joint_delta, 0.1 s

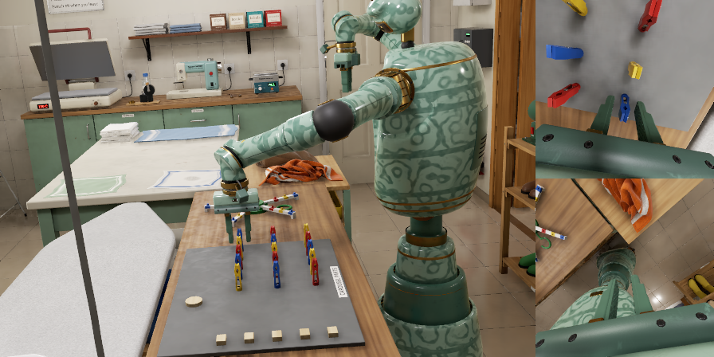R joints 131 45 -91 130 -92 113 -132, 299 -159 328, 0 0 -100, 0 -100 0, 21. L joints 77 89 -92 97 111 -84 -29, 358 542 48, -1 1 -100, 89 46 -1, 33. Torso joints 368. Base. Camera -371 1798 598, 44 -86 -27, -90 -44 -7

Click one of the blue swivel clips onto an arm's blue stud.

L499501500503493503503467 B500500500
